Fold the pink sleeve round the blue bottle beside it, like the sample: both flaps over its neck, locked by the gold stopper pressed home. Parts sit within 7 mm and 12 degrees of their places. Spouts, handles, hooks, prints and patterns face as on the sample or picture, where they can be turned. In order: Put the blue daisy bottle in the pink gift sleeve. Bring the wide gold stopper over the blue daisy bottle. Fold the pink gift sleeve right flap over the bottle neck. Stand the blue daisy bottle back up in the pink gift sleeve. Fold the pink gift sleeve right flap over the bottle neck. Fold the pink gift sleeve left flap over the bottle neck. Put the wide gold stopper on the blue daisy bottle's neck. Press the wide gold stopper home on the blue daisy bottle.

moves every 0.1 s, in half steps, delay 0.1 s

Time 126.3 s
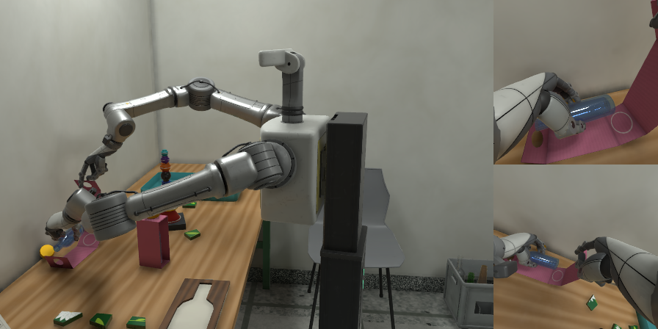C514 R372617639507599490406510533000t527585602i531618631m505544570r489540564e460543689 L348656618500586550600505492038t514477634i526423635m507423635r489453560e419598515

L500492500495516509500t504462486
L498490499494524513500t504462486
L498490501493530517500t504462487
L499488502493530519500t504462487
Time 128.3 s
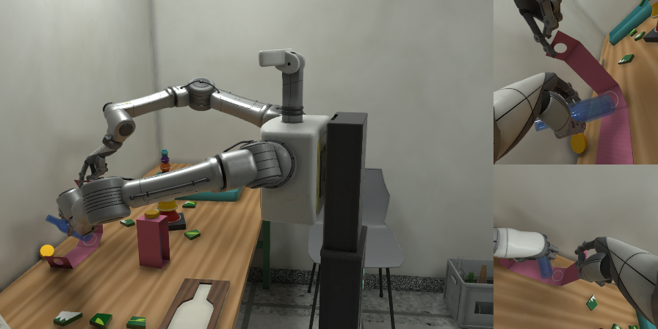C514 R372617639507599490406510533000t527585602i531618631m505544570r489540564e460543689 L350648622467589532525541412038t514477634i526423635m507423635r489453560e418587513

L518490511490524526500t505462486
L518490511492524527500t505462486
L520490510492524527500t505462487
L520490510492524527500t505462487
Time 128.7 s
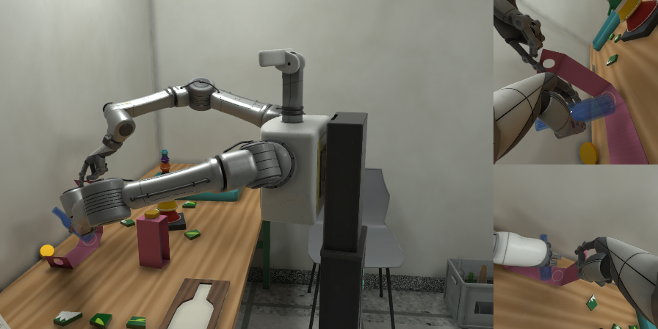C514 R372617639507599490406510533000t527585602i531618631m505544570r489540564e460543689 L353646624455583533500537407038t514477634i526423635m507423635r489453560e418588513

L520490510492524527500t505462487
L518490511492524527500t505462486
L520490512492524529500t505462486
L520490512492524529500t505462487
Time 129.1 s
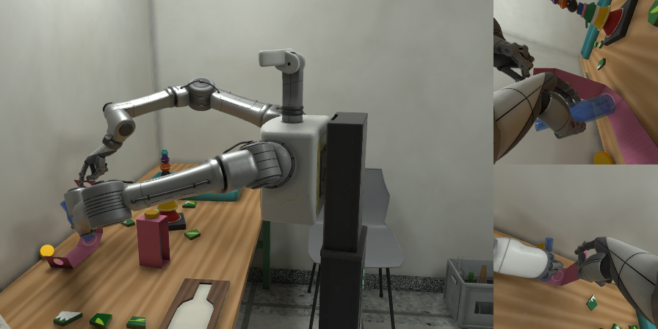C514 R372617639507599490406510533000t527585602i531618631m505544570r489540564e460543689 L356644626445575538477529407038t514477634i526423635m507423635r489453560e418589512

L522490510492522529500t505462487
L522490510492522527500t505462487
R503498503 L521492512492524527500t505462487
R506498510501502498500 L521492512492524529500t505462487
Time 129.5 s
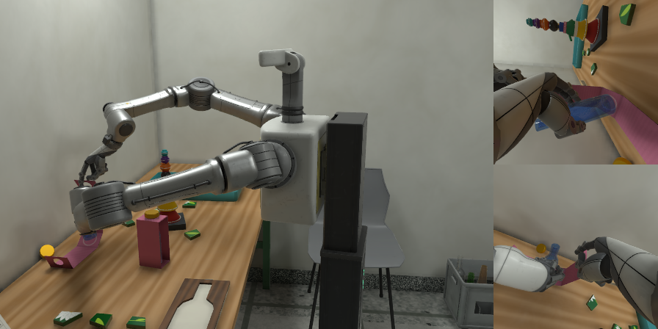C514 R372617639507599490406510533000t527585602i531618631m505544570r489540564e460543689 L360642628437564543456517412038t514477634i526423635m507423635r489453560e419590511

R507500521 L521492512492522529500t505462487
R510502532501504496500 L520492510493518523500t505462487
R510502538504504495500 L516492509495514517500t505462487
R510502538504504495500 L509494505497508510500t505462487
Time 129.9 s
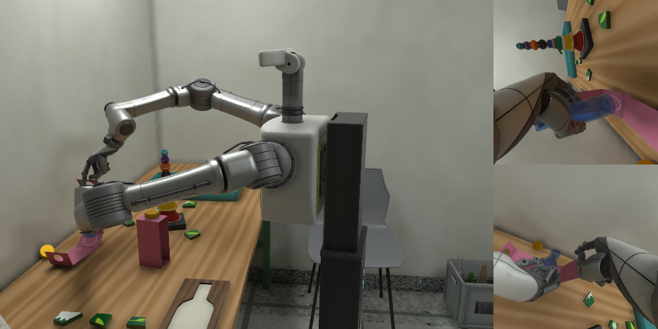C514 R373617644510599491407512535000t527585602i531618631m505544570r489540564e461544691 L363641631433554550441502419038t514477634i526423635m507423635r489453560e419590511

R510506538503504497500 Lt505462487
R510508538504506495500 L502498501t505462487
R508508538504506495500 Lt505462487
R508510538502504494500 Lt505462487
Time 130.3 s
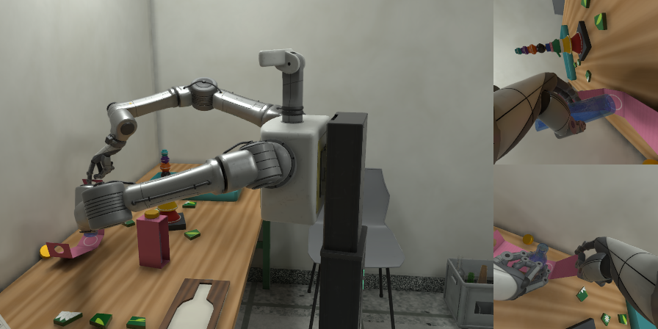C514 R374619652513599493409515538000t527585602i531618631m505544570r489540564e462544695 L364640631432552552440500420038t514477634i526423635m507423635r489453560e419590511

R509512536502504494500 Lt505462487
R508512531503504497500 Lt505462487
R508508523502504499500 Lt505462486
R507502512 Lt505462486
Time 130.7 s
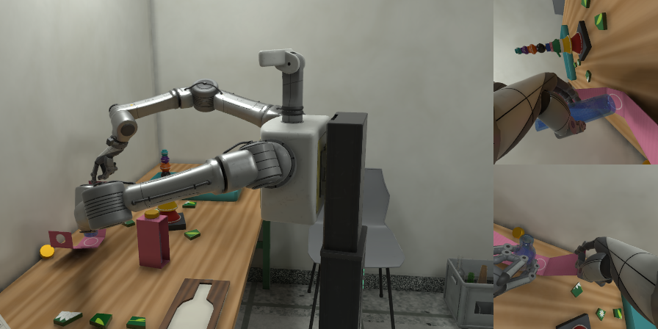C514 R376622660516599494411517541000t527585602i531618631m505544570r489540564e463546697 L364640631432553551440500420038t514477634i526423635m507423635r489453560e419590511

Lt505462487
Lt505462487
Lt505462487
Lt505462486
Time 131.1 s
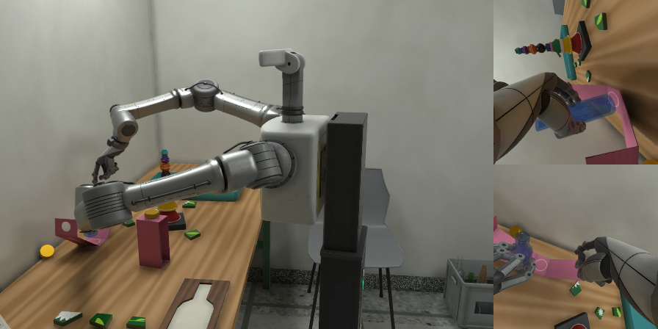C514 R376622661516599494411517542000t527585602i531618631m505544570r489540564e463546698 L364640631432553551440500420038t514477634i526423635m507423635r489453560e419590511

Lt506462486
R502498499 Lt506462487
Lt506462487
Lt506462486
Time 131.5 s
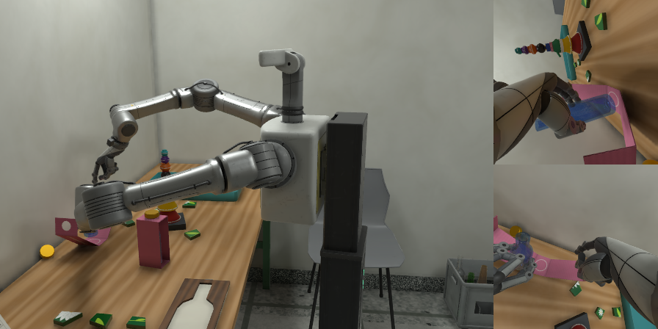C514 R376622660516599494411517542000t527585602i531618631m505544570r489540564e463546698 L364640631432553551440500420038t514477634i526423635m507423635r489453560e419590511

Lt506462486
Lt506462486
Lt506462487
L502500507t506462487
L498506520501500502500t506462487m498519493
L492514535t506462486
L491520547t506462486m499519493
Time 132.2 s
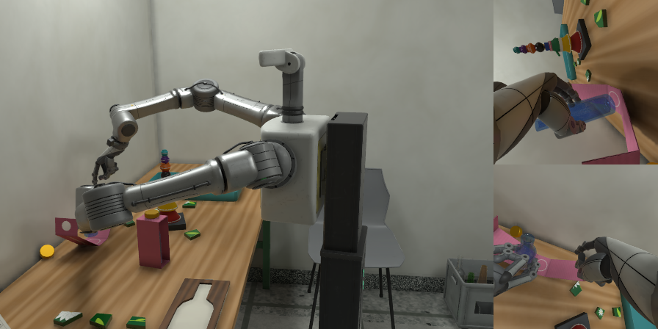C514 R376622660516599494411517542000t527585602i531618631m505544570r489540564e463546698 L363642634432552552440500420038t514477634i526423635m507423635r489453560e418591513

L490522551502500501500t506462486
L491522554t506462486
L492524543501500502500t506462486
L497524526t506462487
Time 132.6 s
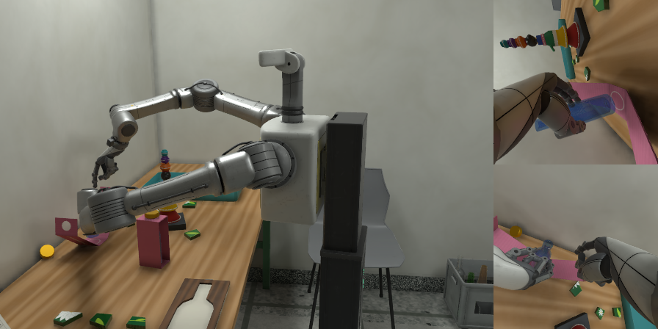C514 R376622660516599494411517542000t527585602i531618631m505544570r489540564e463546698 L360647645432551553439501421038t514477634i526423635m507423635r489453560e417597524

L501524511t506462487
L501520502t506462486
L502516499t506462486
L502510499t506462486
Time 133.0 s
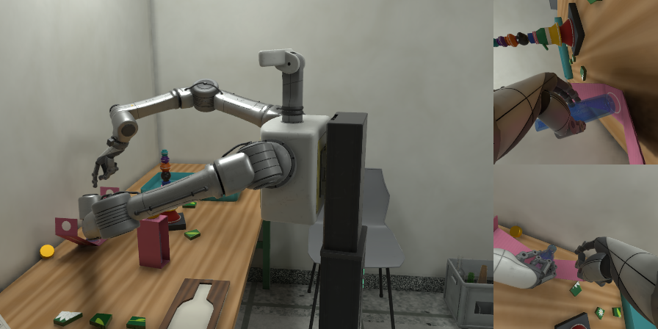C514 R376622660516599494411517542000t527585602i531618631m505544570r489540564e463546698 L359653648432551553439501421038t514477634i526423635m507423635r489453560e418603529

L502506499t506462486
Lt506462486
Lt506462486
Lt506462486
Lt506462486
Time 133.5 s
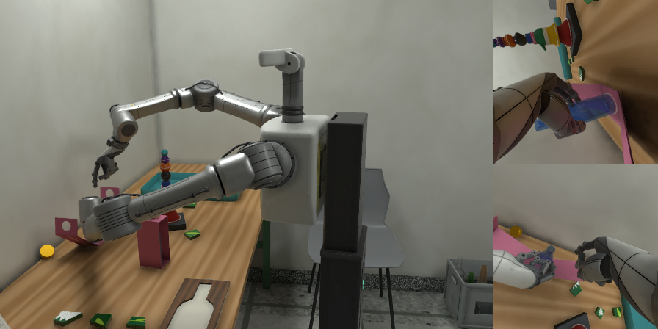C514 R376622660516599494411517542000t527585602i531618631m505544570r489540564e463546698 L359654647432551553439501420038t514477634i526423635m507423635r489453560e419605529

Lt503480495i499510498m499510497
Lt500501500i500501500m500501500
Li500499500m500499500
hold
Lt500499500i500499500m500499500
Li500499500m500499500
L504498501t499503500i500495500m500495500
Lt499507500i500492500m500492500r500502505
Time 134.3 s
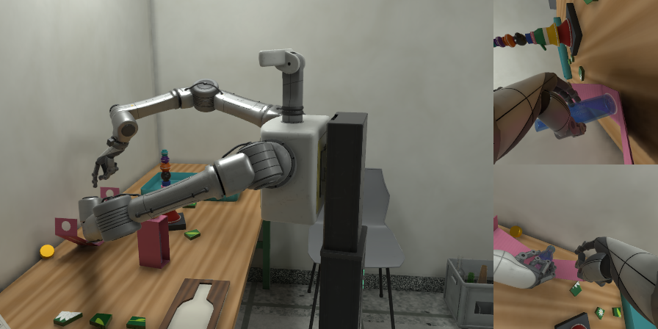C514 R376622660516599494411517542000t527585602i531618631m505544570r489540564e463546698 L359654647432551553439501420044t514480634i526420635m507420635r489453560e419605529

Lt499509500i500490500m500490500r500503507
Lt499508500i500490500m500491500r500503507
Li500495500m500495500r500501505
Lt500502500r500500504
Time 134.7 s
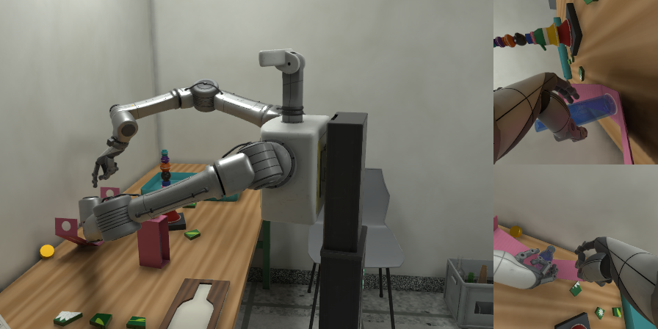C514 R376622660516599494411517542000t527585602i531618631m505544570r489540564e463546698 L360654648432551553439501420065t512490634i526408635m507409635r489457568e419605529

hold
hold
hold
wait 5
L513490491
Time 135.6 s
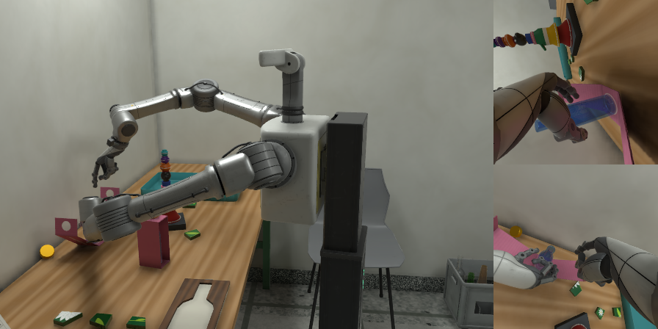C514 R376622660516599494411517542000t527585602i531618631m505544570r489540564e463546698 L360654648432551553439501420067t512491634i526408635m507408635r489456571e419605529

L529478479
L544468461502498499500
L556466443504498493500
L552482427508494486500
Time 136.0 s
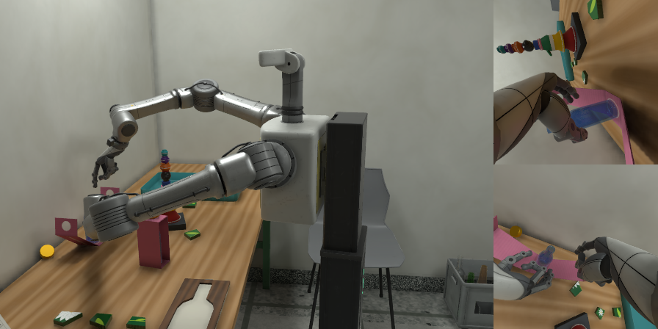C514 R376622660516599494411517542000t527585602i531618631m505544570r489540564e463546698 L366650641432551552440502420067t512491634i526408635m507408635r489456571e419602522

L534508416515490477500
L519526412518486472500
L508528413519486470500
R502498501 L503524416519486468500
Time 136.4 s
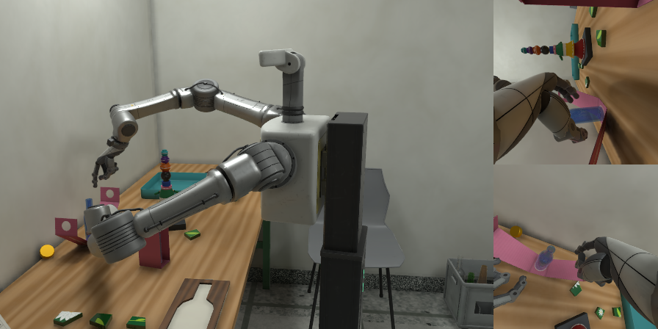C514 R376622660516599494411517542000t527585602i531618631m505544570r489540564e463546698 L373652624437557552449520416067t512491634i526408635m507408635r489456571e426606503

L500520421518486468500
L492516425518484468500
L487512430518484468500
L481508434517486469500
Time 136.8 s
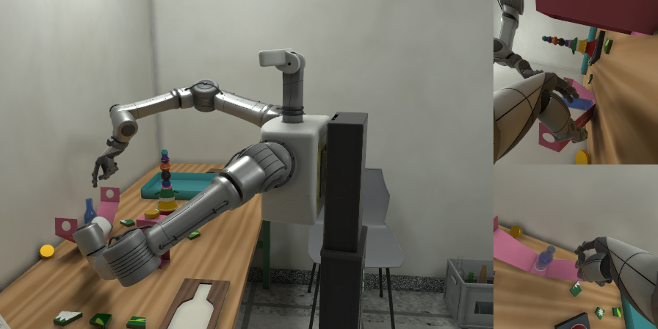C514 R376622660516599494411517542000t527585602i531618631m505544570r489540564e463546698 L372656607446564554466542416067t512491634i526408635m507408635r489456571e436613491

L476502437517488469500
L469498441518486468500
L463494448516486467500
L455490452516488467500
